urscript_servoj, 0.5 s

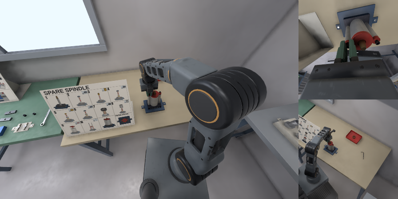R joints -32 11 109 0 61 -165, 405 210 158, 0 -1 -100, 29 -96 1, 9. Torso joints 465. Base. Head 5 54. Camera 13 173 633, 58 5 -81, 9 -100 0
servoj([-0.5509, 0.1869, 1.8986, -0.0075, 1.0592, -2.8813])
rq_move(230)
set_torso([0.465])
set_base([0.000, 0.000, 0.0000])
set_head([0.0900, 0.9459])

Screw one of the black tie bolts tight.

servoj([-0.5505, 0.1885, 1.8969, -0.0071, 1.0612, -2.7201])
rq_move(255)
set_base([0.000, 0.000, 0.0001])
